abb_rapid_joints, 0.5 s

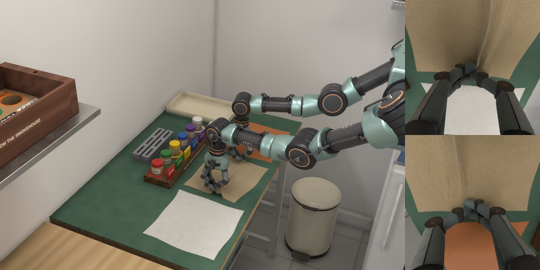R joints 44 -14 39 -10 -83 11, 616 -98 26, 1 0 -100, 100 0 1, 0, tips 0 -10 142, 12 -7 143, -12 -3 142. L joints 43 -13 41 -10 -84 10, 615 110 28, 1 0 -100, -100 -1 -1, 0, tips 0 3 142, 12 -3 147, -12 -9 143. Torso joints 804. Base. Camera 66 1347 1106, 37 -76 -54, -89 -45 2
T_ROB_R: MoveAbsJ [43.6,-13.9,38.8,-10.4,-82.6,10.8], vmax, fine, tool0;
T_ROB_R: g_MoveTo 0.0;
T_ROB_R: Set_thumb [0.0,-10.3,141.9];
T_ROB_R: Set_index [11.5,-7.0,143.1];
T_ROB_R: Set_middle [-11.5,-3.0,142.1];
T_ROB_L: MoveAbsJ [42.5,-12.8,41.3,-9.6,-83.8,10.0], vmax, fine, tool0;
T_ROB_L: g_MoveTo 0.0;
T_ROB_L: Set_thumb [0.0,2.9,142.3];
T_ROB_L: Set_index [11.5,-3.5,146.5];
T_ROB_L: Set_middle [-11.5,-9.0,143.5];
Set_torso [804.2];
Set_base [0.0,0.0,0.0];

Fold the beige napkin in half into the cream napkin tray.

T_ROB_R: MoveAbsJ [43.4,-13.9,39.9,-10.4,-83.6,10.6], vmax, fine, tool0;
T_ROB_R: Set_thumb [0.0,-8.0,145.3];
T_ROB_R: Set_index [11.5,3.2,146.6];
T_ROB_R: Set_middle [-11.5,3.6,146.9];
T_ROB_L: MoveAbsJ [42.1,-12.9,42.7,-9.8,-84.9,9.9], vmax, fine, tool0;
T_ROB_L: Set_thumb [0.0,-10.5,134.7];
T_ROB_L: Set_index [11.5,13.9,137.8];
T_ROB_L: Set_middle [-11.5,-3.8,140.3];
Set_base [0.1,0.1,0.0];
